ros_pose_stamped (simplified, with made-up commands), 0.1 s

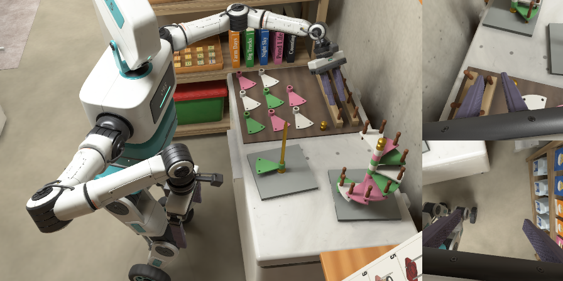R 338 -379 254, 0 0 -100, 0 -100 0, 128. L 690 292 129, 41 -46 -79, -75 -67 1, 36. Base. Camera 603 -910 1248, -21 62 -76, 96 26 -6
right_pose: {position: {x: 0.3381, y: -0.3795, z: 0.2542}, orientation: {x: -1.000, y: 0.000, z: 0.000, w: 0.000}}
right_gripper: {position: 0.1280}
left_pose: {position: {x: 0.6895, y: 0.2916, z: 0.1293}, orientation: {x: 0.864, y: -0.385, z: 0.295, w: 0.135}}
left_gripper: {position: 0.0358}
base: {forward: 0.0000, left: 0.0000, turn_left: 0.000}

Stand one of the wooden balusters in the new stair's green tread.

right_pose: {position: {x: 0.3381, y: -0.3796, z: 0.2542}, orientation: {x: -1.000, y: 0.000, z: 0.000, w: 0.000}}
left_pose: {position: {x: 0.6956, y: 0.2983, z: 0.1243}, orientation: {x: 0.868, y: -0.375, z: 0.298, w: 0.132}}
